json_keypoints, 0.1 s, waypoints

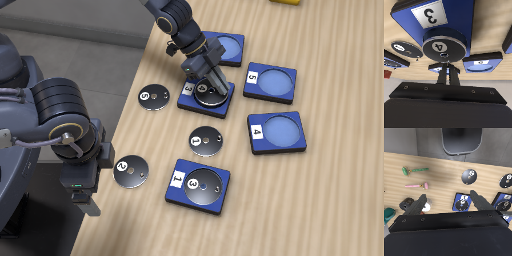R 401 -193 238, 0 0 -100, 0 100 0, 110. L 644 137 66, 55 -39 -74, 58 81 0, 6. Camera 589 -470 887, -3 51 -86, 100 1 -2
{"right": {"points": [401.4, -193.0, 358.2, 401.1, -257.9, 238.2, 401.2, -127.9, 238.2]}, "left": {"points": [578.1, 183.5, 154.8, 651.2, 147.3, 65.8, 636.1, 126.0, 65.9]}}

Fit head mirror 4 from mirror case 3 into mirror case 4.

{"right": {"points": [401.3, -193.6, 357.9, 401.2, -258.5, 237.9, 401.2, -128.5, 238.0]}, "left": {"points": [614.5, 147.5, 174.8, 689.1, 115.7, 85.8, 679.0, 98.3, 85.9]}}
